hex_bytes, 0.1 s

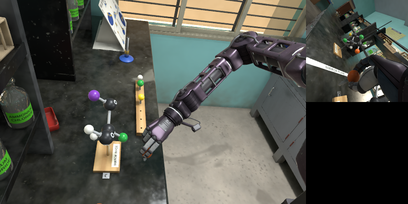R 60 576 420, -47 86 -19, -43 -41 -80, 26, tips 13 19 104, 20 58 105, 5 57 105, -8 36 47, -18 35 43. Base. Camera 727, 9 66 74, 99 -13 0

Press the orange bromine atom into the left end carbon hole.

81781A7EE8847387B6DB8800800800800800800800800800800800800800800800800800800
